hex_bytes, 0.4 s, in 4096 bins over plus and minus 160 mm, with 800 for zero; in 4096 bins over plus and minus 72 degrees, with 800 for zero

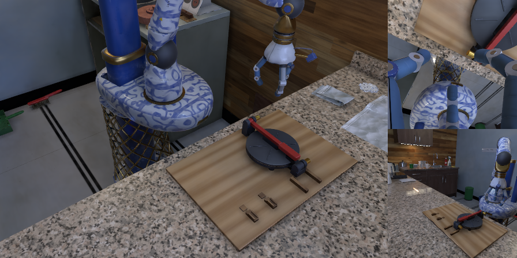R 257 565 867, 0 100 -1, -81 -1 -58, 69, tips 0 -42 147, 37 21 147, -37 21 147. Base. Camera 1583, 0 66 75, 100 -1 0

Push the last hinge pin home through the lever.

done
